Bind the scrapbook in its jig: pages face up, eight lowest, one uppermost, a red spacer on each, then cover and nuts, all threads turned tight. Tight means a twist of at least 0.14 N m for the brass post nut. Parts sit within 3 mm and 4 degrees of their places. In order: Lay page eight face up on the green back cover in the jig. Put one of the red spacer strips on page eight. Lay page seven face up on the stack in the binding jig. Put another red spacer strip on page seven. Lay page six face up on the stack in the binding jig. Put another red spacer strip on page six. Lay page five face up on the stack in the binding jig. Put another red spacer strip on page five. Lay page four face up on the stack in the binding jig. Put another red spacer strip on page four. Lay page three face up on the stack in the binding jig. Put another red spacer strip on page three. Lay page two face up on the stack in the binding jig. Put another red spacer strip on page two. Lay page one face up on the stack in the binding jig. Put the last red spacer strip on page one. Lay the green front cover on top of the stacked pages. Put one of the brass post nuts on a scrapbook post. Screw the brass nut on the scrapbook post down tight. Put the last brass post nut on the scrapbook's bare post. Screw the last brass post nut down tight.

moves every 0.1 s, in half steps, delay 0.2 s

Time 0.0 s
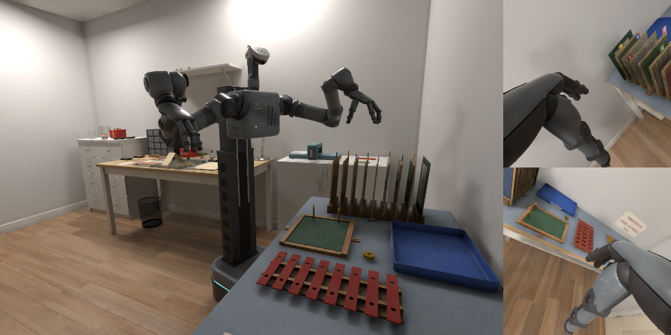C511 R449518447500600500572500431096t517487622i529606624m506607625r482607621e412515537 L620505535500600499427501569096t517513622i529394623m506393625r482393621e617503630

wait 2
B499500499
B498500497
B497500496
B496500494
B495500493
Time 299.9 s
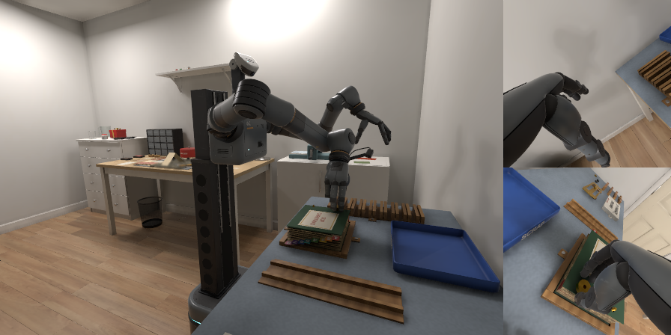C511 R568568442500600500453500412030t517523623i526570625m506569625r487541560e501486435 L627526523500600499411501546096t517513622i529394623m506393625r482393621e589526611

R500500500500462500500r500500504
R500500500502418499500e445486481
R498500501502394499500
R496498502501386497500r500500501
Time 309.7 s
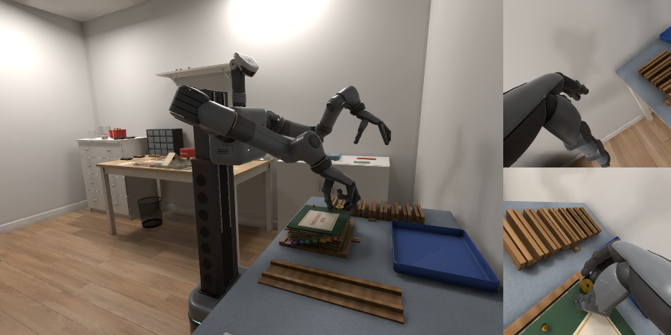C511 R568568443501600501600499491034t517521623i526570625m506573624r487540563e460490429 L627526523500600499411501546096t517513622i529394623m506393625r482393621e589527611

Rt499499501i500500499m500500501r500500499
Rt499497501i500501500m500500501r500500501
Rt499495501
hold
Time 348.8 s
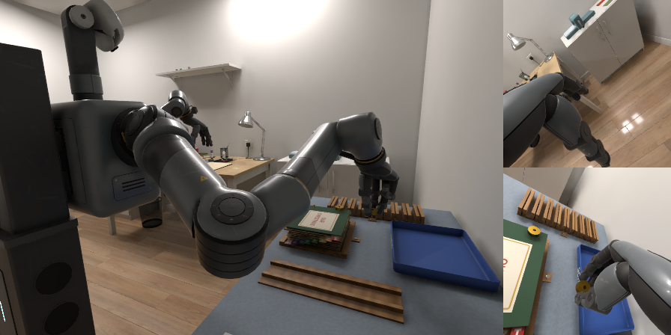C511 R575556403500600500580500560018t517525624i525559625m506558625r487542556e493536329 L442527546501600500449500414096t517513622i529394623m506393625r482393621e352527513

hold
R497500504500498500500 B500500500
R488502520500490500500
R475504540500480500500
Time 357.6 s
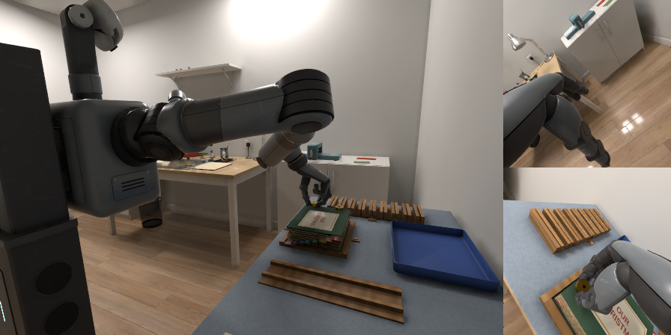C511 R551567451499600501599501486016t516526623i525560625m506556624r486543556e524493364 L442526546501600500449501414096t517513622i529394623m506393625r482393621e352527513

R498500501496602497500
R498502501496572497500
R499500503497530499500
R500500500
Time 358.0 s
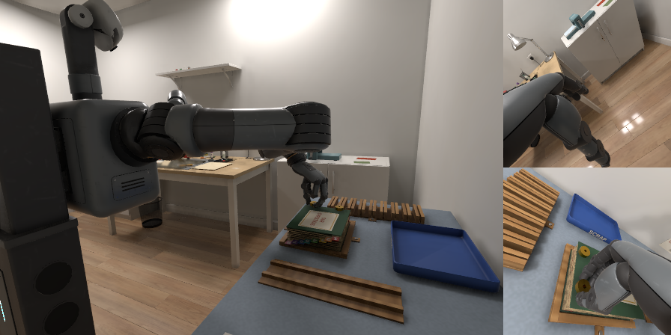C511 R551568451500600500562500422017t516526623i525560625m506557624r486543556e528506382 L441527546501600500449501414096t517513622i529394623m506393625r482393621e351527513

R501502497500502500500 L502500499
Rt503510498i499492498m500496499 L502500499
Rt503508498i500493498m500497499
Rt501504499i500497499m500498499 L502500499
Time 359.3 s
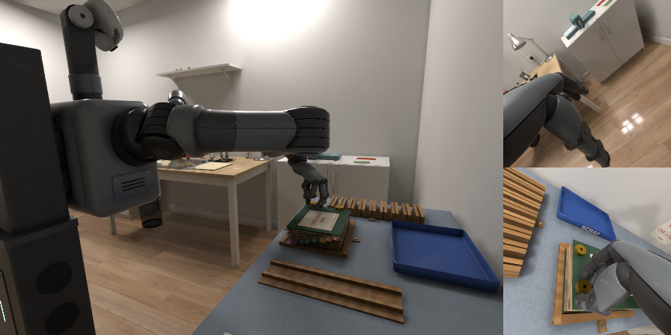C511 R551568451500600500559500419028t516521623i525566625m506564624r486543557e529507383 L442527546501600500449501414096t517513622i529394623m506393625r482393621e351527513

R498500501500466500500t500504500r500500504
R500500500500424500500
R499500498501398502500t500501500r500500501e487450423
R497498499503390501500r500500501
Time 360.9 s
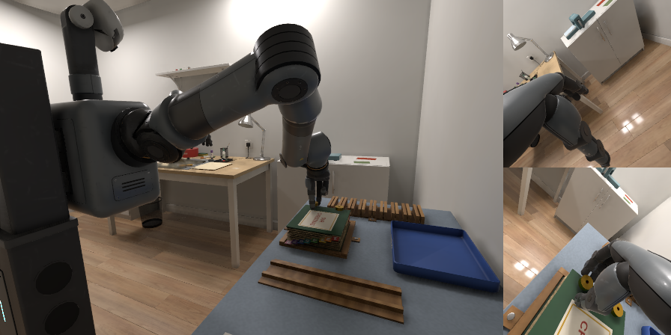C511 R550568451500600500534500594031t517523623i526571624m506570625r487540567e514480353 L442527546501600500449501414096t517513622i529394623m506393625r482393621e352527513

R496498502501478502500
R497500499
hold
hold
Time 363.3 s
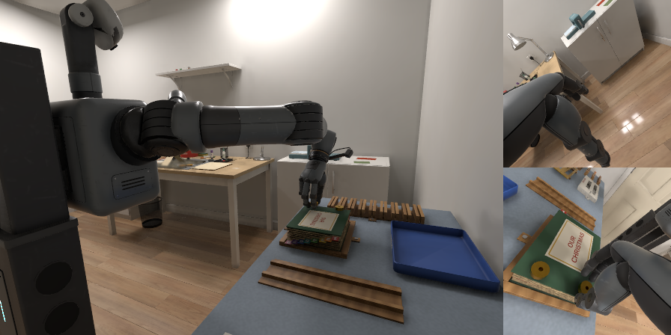C511 R551568451500600500438500422031t517523623i526571624m506571625r487540567e528503395 L442527546501600500449501414096t517513622i529394623m506393625r482393621e351526513

R501500506t500502500i500498500m500497500
Rt500504500i500496500m500495500
Rt500504500m500495500
Rt500504500i500496500m500494499
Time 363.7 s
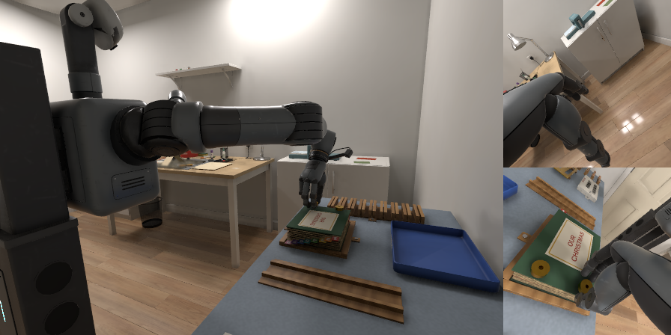C511 R551568452500600500438500422028t517525623i526569624m506568625r487540567e528504396 L442527546501600500449501414096t517513622i529394623m506393625r482393621e351526513

Rt500503500i500496500m500494499
Rt500501500i500496500m500499500
Rt500499500i500496500
Ri500496500
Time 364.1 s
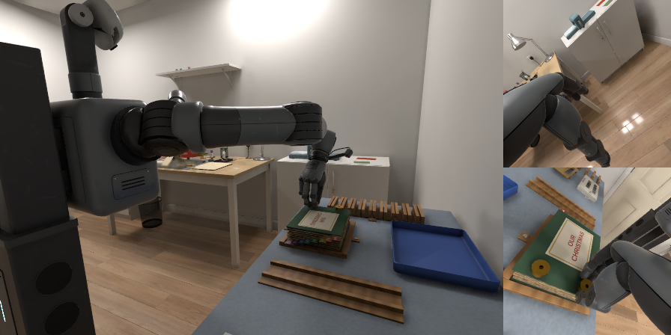C511 R551568452500600500438500422021t517527624i525564624m506564625r487540567e528504396 L442526546501600500449501414096t517513622i529394623m506393625r482393621e351526513

Rt500499500i500496500
Rt500504499i500500499m500498499
Rt501508498i500498499m500496498r500500498
Rt501507499i500499499m500496499r500500497
R500500500500508500500t501507499i500497500m500496499
R500498500500546500500t501507499i500497499m500495499r500500497
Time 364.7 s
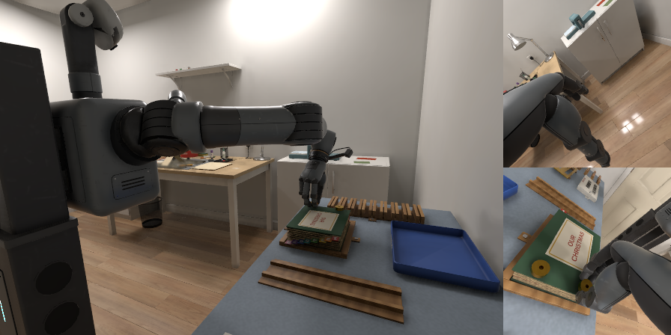C511 R551568451500600500438500422019t517528623i525562624m506564625r487540566e528504396 L442527546501600500449501414096t517513622i529394623m506393625r482393621e351526513

R497500499500588500500t501508498i500496499m500495498r500500497e502492478 Le501500502
R497500499500608500500
R497500499500612500500m500495498r500500497
R498500501500612500500t501509498i500495499
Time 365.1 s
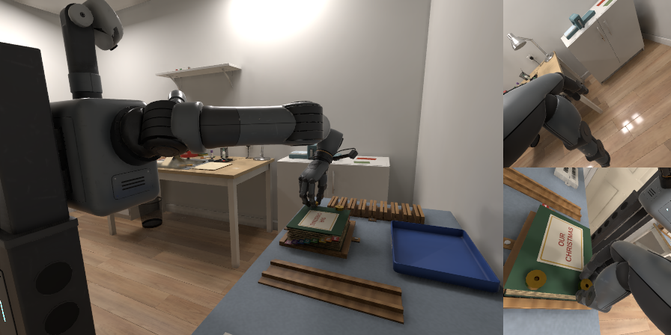C511 R551568451500600500411500455018t517529623i525562624m506564625r487541562e529502391 L442527546501600500449501414096t517513622i529394623m506393625r482393621e351527513

R498500501500612500500t501511497m500494497r500501497e493468420
R500500500502612499500i500494498
R500500500502614499500r500501498
R498500501502614499500r500501498
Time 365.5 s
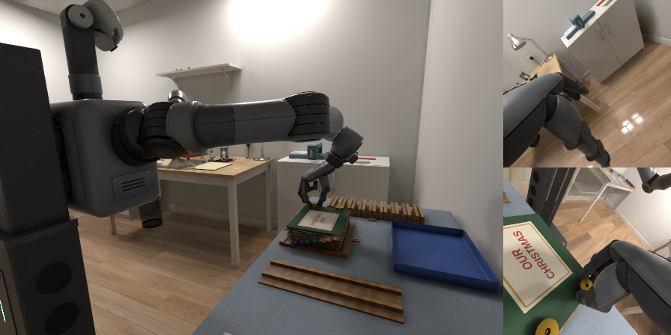C511 R551568451500600499403501525018t517529623i525562624m506564624r487541559e528499380 L442526546501600500449501414096t517513622i529394623m506393625r482393621e351526513

R498500501502608499500
R500500500502594499500
R502500499499582498500
R501502497499574498500
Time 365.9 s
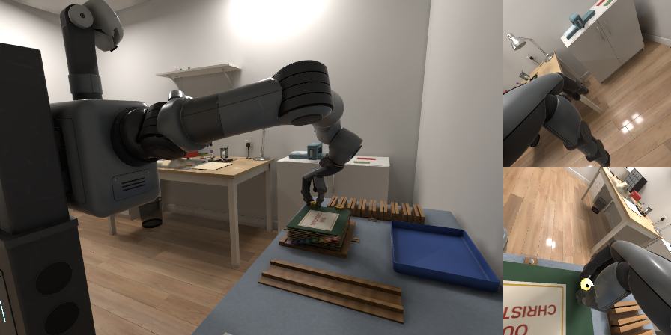C511 R551568452500600499461501592017t517529623i525561624m506564624r486542556e520487360 L442526546501600500449501414096t517513622i529394623m506393625r482393621e351526513

R502500499501566497500
R502500499502558499500
R502500499502556499500
R499500498499556498500
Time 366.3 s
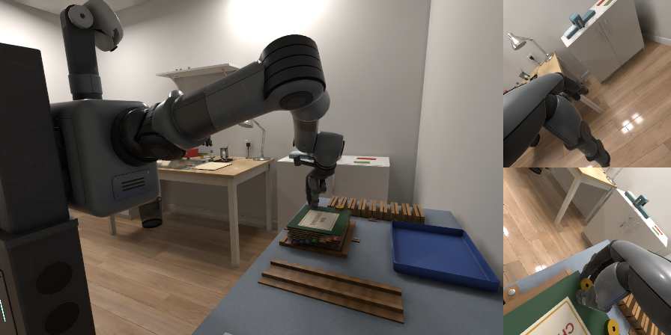C511 R551568452500600499513501599017t517529623i525562624m506564624r486542556e516482354 L441527546501600500449501414096t517513622i529394623m506393625r482393621e351526513

R499500498499560498500
R500500500499566498500
R502500499501570497500
R502500499501582497500
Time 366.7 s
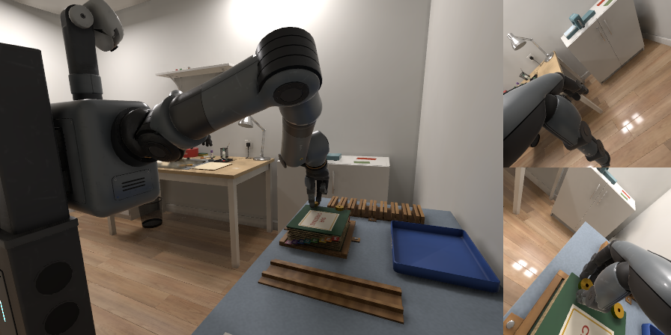C511 R550568452499600499553501585017t517529623i525562624m506564624r486542556e515482353 L442527546501600500449501414096t517513622i529394623m506393625r482393621e351526513

R502500499499600498500
R502500499499610498500e539550554
R504500498499612498500
R504498498497610499500
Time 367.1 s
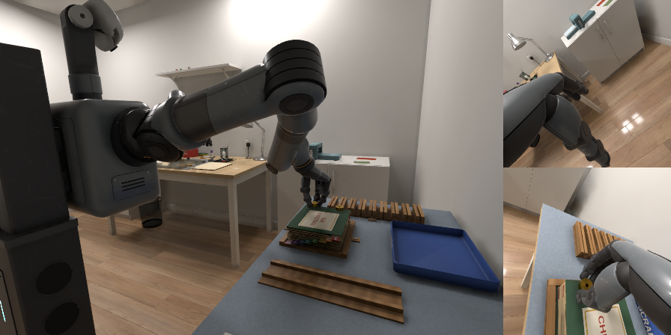C511 R551568452500600500594500534017t517529623i525562624m506564624r486542556e521489360 L442527546501600500449501414096t517513622i529394623m506393625r482393621e351526513

R501498497497612499500
R501498497497612499500
R501498497497610499500t500510498i500495499m500495499r500501500e513540581
R501498497497578499500t500505499i500498499m500498499
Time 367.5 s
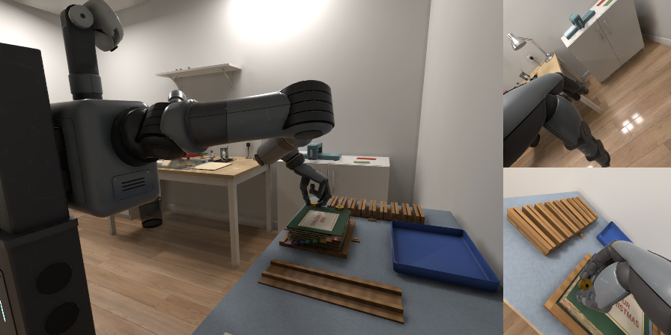C511 R551568452500600501588500453017t517529623i525561624m506563624r486542556e528501377 L442527546501600500449501414096t517513622i529394623m506393625r482393621e351526513

R499498498497534499500t501500500i500501500m500500499r500499500
Rt501499500i500501500m500501500r500499500
Rt501498500i500502500m500501500
Rt500498500i500502500m500502500
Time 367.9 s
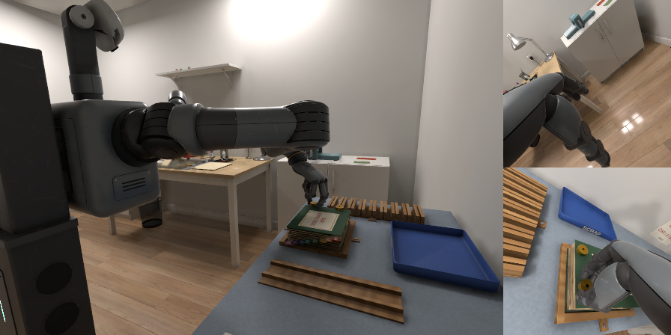C511 R551568452500600500558500419019t516528623i525562624m506564624r486543556e529504384 L442527546501600500449501414096t517513622i529394623m506393625r482393621e351527513

Rt500497500i500503500m500503500
Ri500503500m500503500
Rt500499500i500504500r500500502
Rt500499500m500502500r500499505
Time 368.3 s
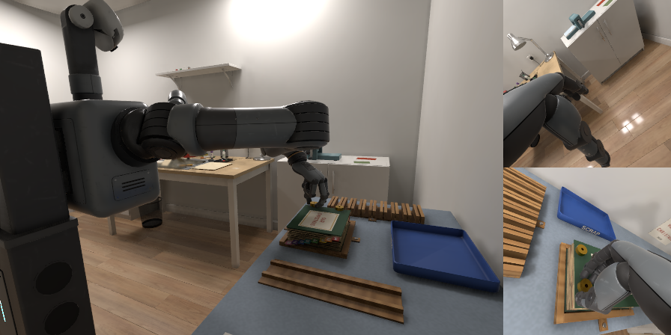C511 R551568452500600499559499419026t517524623i525566624m506567624r487542556e529504384 L442527546501600500449501414096t517513622i529394623m506393625r482393621e351527513

R500500500500498500500i500503500r500498506
R500500500500468500500r500498506
R500500500503424501500r500499505
R497500499503396501500r500500504
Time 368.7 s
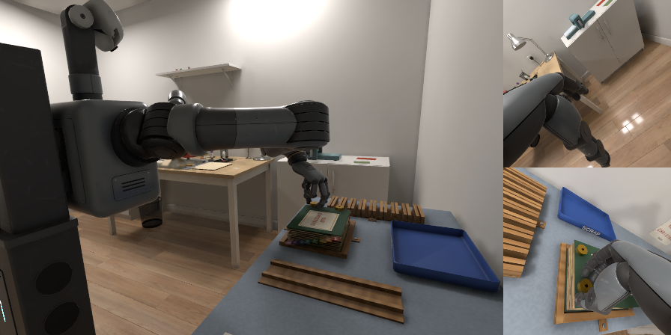C511 R551568452500600499566499424029t517524623i526569624m506569624r487540563e529504383 L442527546501600500449501414096t517513622i529394623m506393625r482393621e351527513

R497498499500390500500
R497498499500388500500
R498500501501388502500
R497500499503388501500
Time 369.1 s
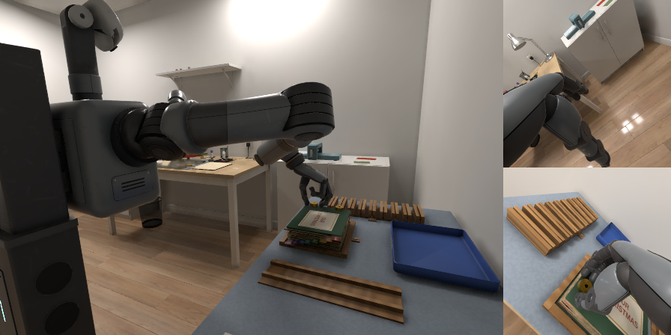C511 R551568452500600499600500493030t517524623i526570624m506569624r487540566e525495366 L442526546501600500449501414096t517513622i529394623m506393625r482393621e351527513

R497500499503388501500
R497498499503400501500
R499498498503416501500
R502500499501426502500
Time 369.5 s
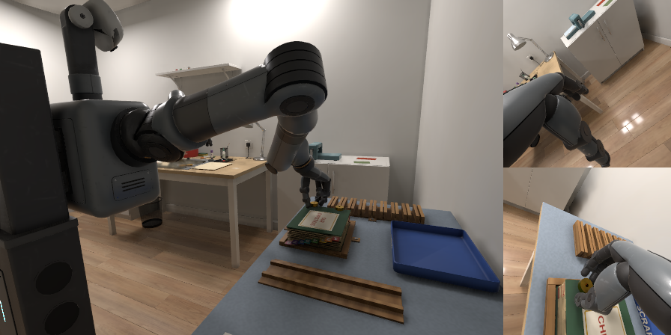C511 R550568452500600499574500567030t517524623i526570624m506569624r487540566e517483354 L442526545501600500449501414096t517513622i529394623m506393625r482393621e351527513

R502500499501432502500
R503496501503438501500
R502498499502442499500
R499500498500444500500
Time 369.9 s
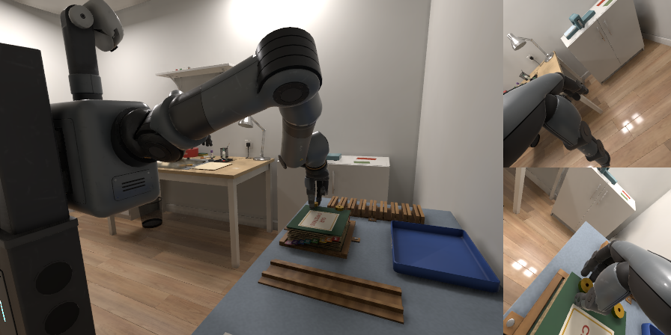C511 R551568452500600500532500595030t517524623i526570624m506569624r487540566e515481353 L442527546501600500449501414096t517513622i529394623m506393625r482393621e351527513

R497500499498438501500
R497500499498434501500
R498500501501430502500
R500498500501420502500
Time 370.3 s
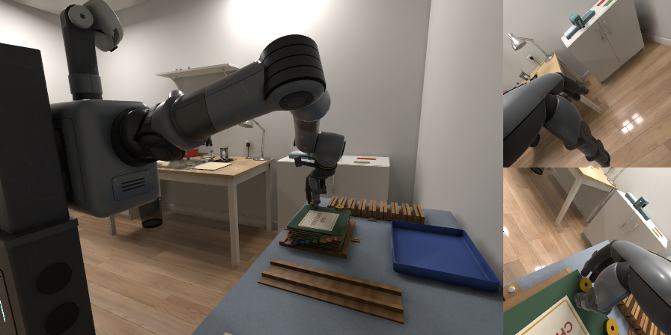C511 R551568452501600499489501599030t517524623i526570624m506569624r487540566e518484356 L442527546501600500449501414096t517513622i529394623m506393625r482393621e351527513

R500498500500404500500e533536559
R500500500500392500500
R500500500500388500500
R501502497498388501500
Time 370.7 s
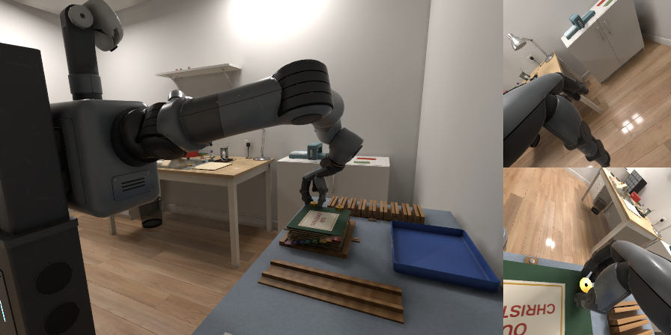C511 R551567452501600501428500570030t517524623i526570624m506569624r487540566e525492368 L442526546501600500449501414096t517513622i529394623m506393625r482393621e351526513

R501500497497388499500
R502502499497388499500e510532589
R502502499497388499500
R502500499497388499500
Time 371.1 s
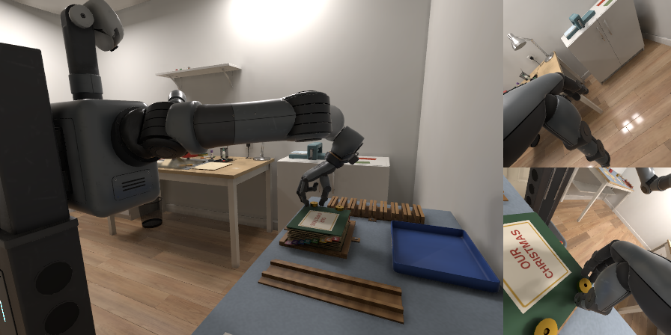C511 R551568452500600501400500495030t517524623i526570624m506569624r487540566e529501386 L442526546501600500449501414096t517513622i529394623m506393625r482393621e351526513

R504500498499388498500e498506548
R504500498498412496500
R502500499496456497500
hold
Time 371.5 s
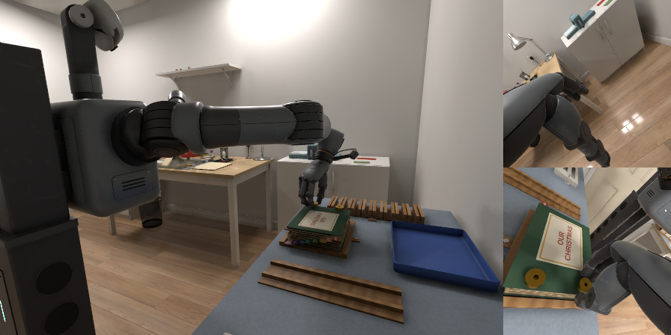C511 R551568452499600501431500428030t517524623i526570624m506569624r487540566e528503395 L442527546501600500449501414096t517513622i529394623m506393625r482393621e351526513

hold
hold
hold
R499498498
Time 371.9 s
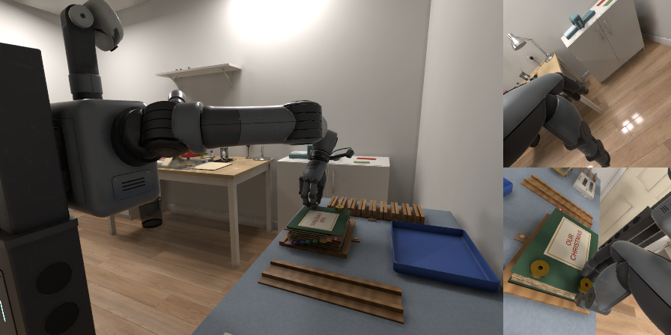C511 R551568452500600499435499424030t517524623i526570624m506569624r487540566e528503396 L442527546501600500449501414096t517513622i529394623m506393625r482393621e351526513

R498500496t500502500i500498500m500498500
Rt500505500i500496500m500496500
hold
Rt500504500i500496500m500496500
Rt500499500i500496500m500496500
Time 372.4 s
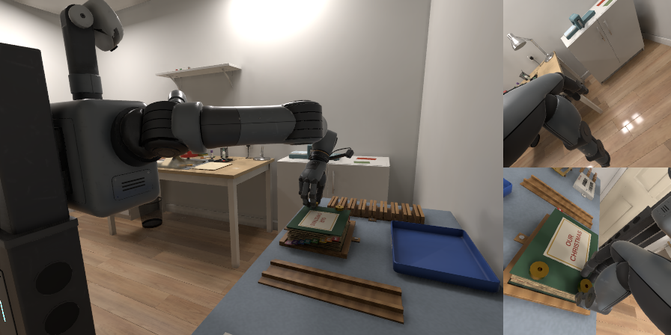C511 R551568451500600499435499424025t517526623i525567624m506567624r487540566e528503396 L442527546501600500449501414096t517513622i529394623m506393625r482393621e351526513

Ri500496500m500496500
Ri500496500m500501500
Ri500496500
Ri500496500
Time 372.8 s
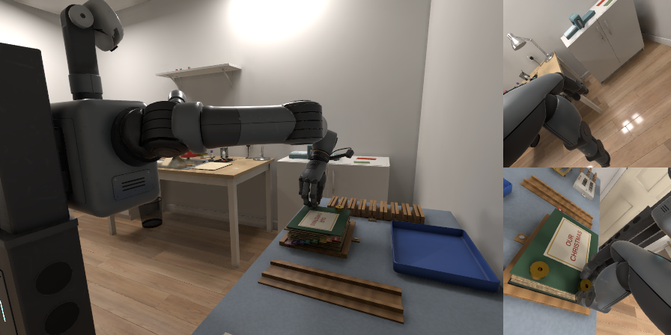C511 R551568451500600499435499424021t517526624i525562624m506564624r487540566e528503396 L442526546501600500449501414096t517513622i529394623m506393625r482393621e351526513

Rt500503500i500500499m500499500
Rt501507499i500498499m500496499r500500498
Rr500500497
R500500500502506499500
R500498500502544499500t500506498i500496499m500497499r500500497
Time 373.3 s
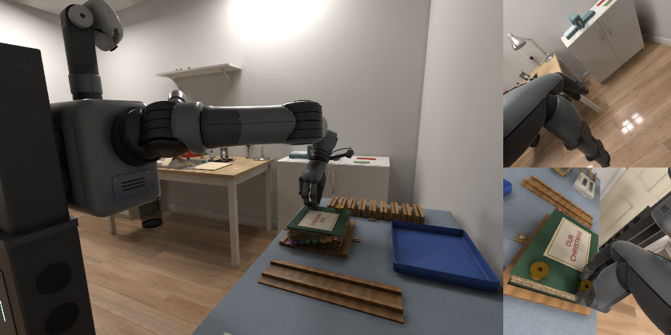C511 R551568451500600499435499424019t517528624i525561624m506564624r487540565e528503396 L442527546501600500449501414096t517513622i529394623m506393625r482393621e351526513

R499500498500586500500t500507498m500496499r500500497
R499500498500606500500t500508498i500495499
R500500500500610500500r500500497
R498500501500612500500t502509498m500494498e495470429
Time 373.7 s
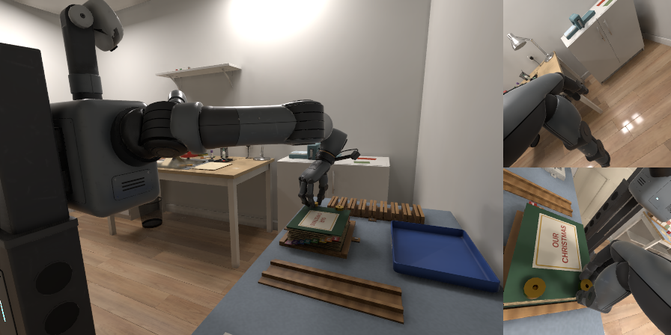C511 R551568451500600500406500467018t516529623i525561624m506564624r487540561e529503390 L442527546501600500449501414096t517513622i529394623m506393625r482393621e351526513

R498500501500612500500t502510498i500494498r500501497
R498500501500612500500t502511498m500493498
R500500500502612499500t501511497
R499500498502610499500r500501499
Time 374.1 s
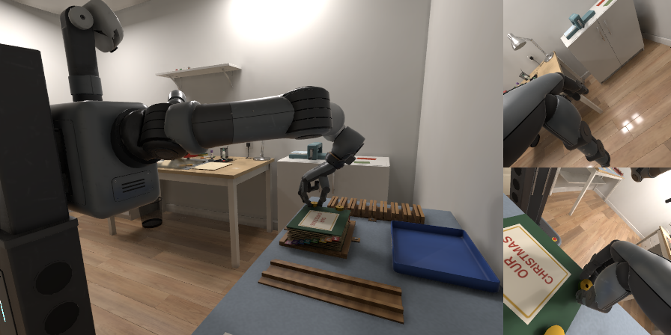C511 R551568451500600499408501538017t517529623i525561624m506564624r487541558e528498379 L442527546501600500449501414096t517513622i529394623m506393625r482393621e351527513

R499500498502610499500
R502502499500594500500
R502502499499578498500
R503502496499570498500
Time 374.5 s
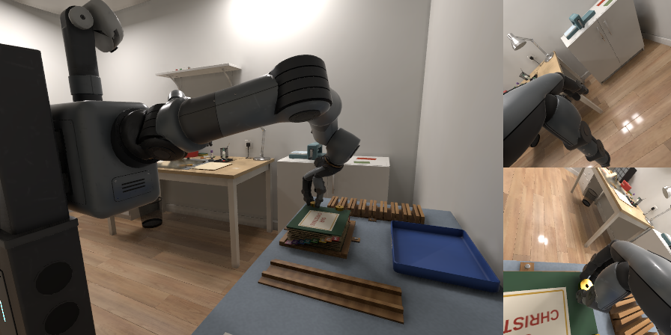C511 R550568452500600499470501596017t517529623i525561624m506564625r487542557e520487359 L441527546501600500449501414096t517513622i529394623m506393625r482393621e351527513

R503502496501564497500
R501502497501558497500
R501502497499556498500
R501502497500556500500
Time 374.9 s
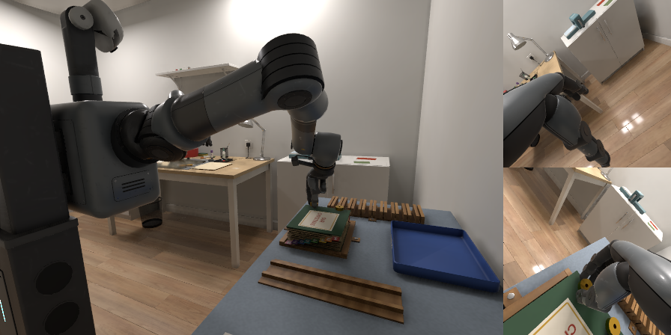C511 R550568452500600499518501598017t517529623i525561624m506564625r487542557e516482354 L441527546501600500449501414096t517513622i529394623m506393625r482393621e351527513

R501502497499560498500
R501502497499564498500
R501500497499568498500
R501500497499580498500
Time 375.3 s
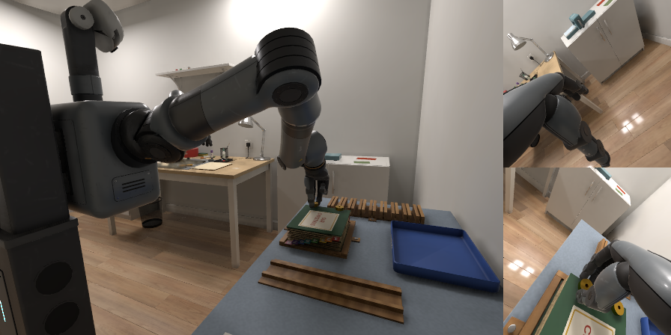C511 R550568452499600500559501581017t517529623i525561624m506564625r487542557e515482353 L442527546501600500449501414096t517513622i529394623m506393625r482393621e351527513

R502500499499598498500
R504500498499608498500e540548551
R503500496499610498500
R503500496497610499500
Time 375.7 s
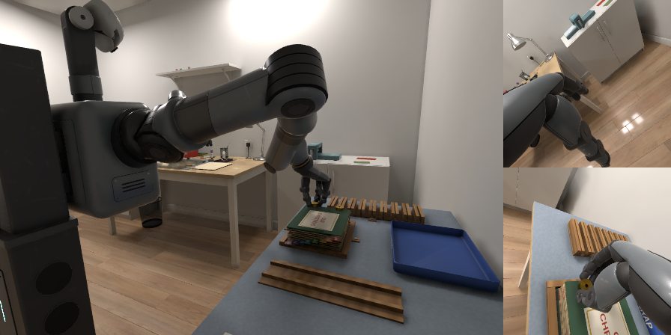C511 R551568452499600500594500535017t517529623i525561624m506564625r487542557e518486356 L442527546501600500449501414096t517513622i529394623m506393625r482393621e352527513

R503500496497610499500e531554585
R501498497497612499500
R501498497497610499500m500494497r500501499
R500498496497580499500t500505499i500498499m500497499
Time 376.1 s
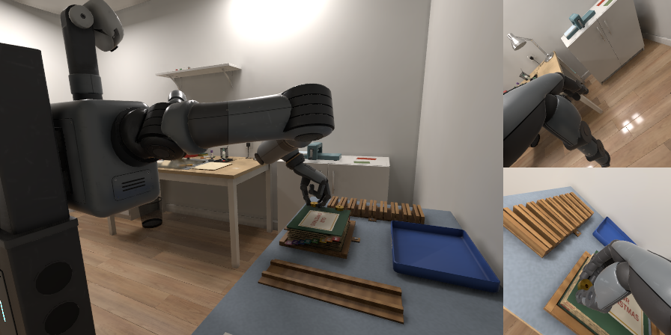C511 R551568452500600501589501455017t517528623i525561624m506563625r487542557e527498372 L442527546501600500449501414096t517513622i529394623m506393625r482393621e351527513

R498498496497538499500t501500500i500501500m500500501r500499500
Rt500499500m500501500r500499501
R499498498t500499500i500502500m500502500
Rt500498500i500502500m500503499
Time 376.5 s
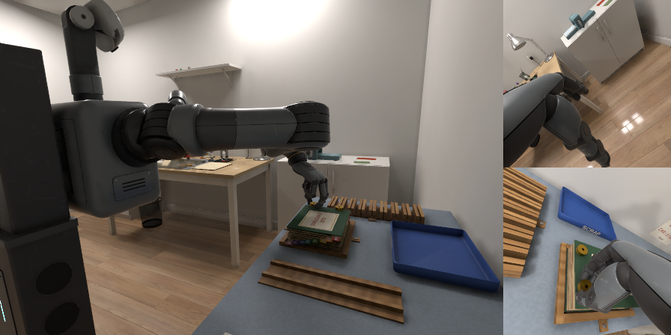C511 R551568452500600500559500419020t517527623i525562624m506564625r487542557e529504384 L442527546501600500449501414096t517513622i529394623m506393625r482393621e351527513

Rt500497500i500504500m500504500
Rt500496500i501506500m500505500r500499504
Rt500498500i501506500r500499505
Rr500499506
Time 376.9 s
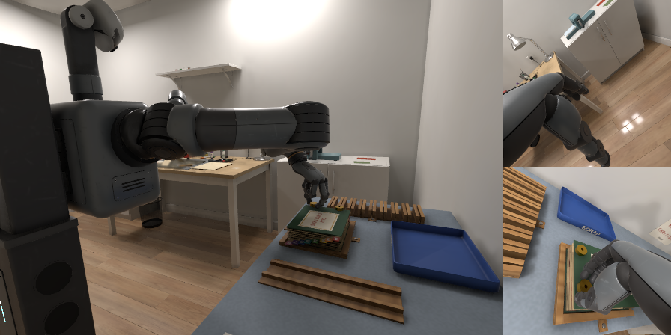C511 R551568452500600500559500419027t517524623i525566624m506568625r487541558e529504384 L442527546501600500449501414096t517513622i529394623m506393625r482393621e351527513

Rt500501500r500500505
R500500500500472500500r500500504
R500500500500426500500
R499500498501398502500
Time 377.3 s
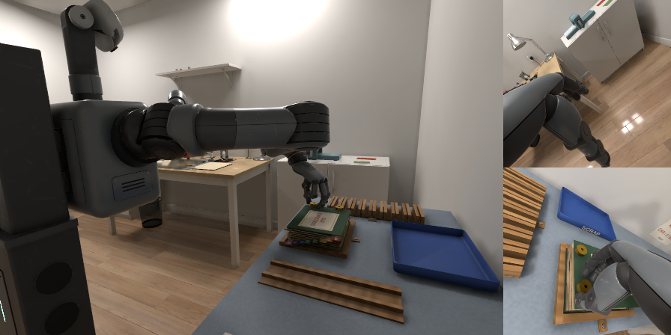C511 R551568452500600500565500424031t517523623i526570624m506570625r487541565e529504383 L442527546501600500449501414096t517513622i529394623m506393625r482393621e351527513

R496500497501390502500r500500501
R497500499503388501500
R498500501503388501500
R497500499502388499500
